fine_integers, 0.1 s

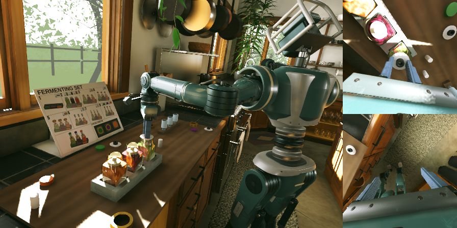R 364 -202 254, 0 0 -100, 0 -100 0, 110. L 174 603 153, 0 0 -100, 98 -18 0, 34. Base. Camera -576 888 476, 85 -44 -28, -43 -90 11
36409,-20193,25418,-31411,16,3,11000,17366,60267,15289,-24116,-20083,-5,3430,0,0,0

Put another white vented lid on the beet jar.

36413,-20206,25407,-31410,16,6,11000,17450,59976,15689,-24098,-20069,7,3430,12,-18,-1
